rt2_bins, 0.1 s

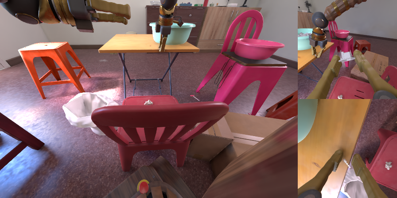R 612 -482 520, 26 -16 -95, -81 50 -31, 22. L 491 -210 662, -27 -96 -9, -92 23 31, 29. Camera 150 -50 664, 61 -46 -65, -59 -81 1

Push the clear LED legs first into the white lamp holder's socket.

0 127 129 128 128 128 128 199 128 128 128 128 128 128 255
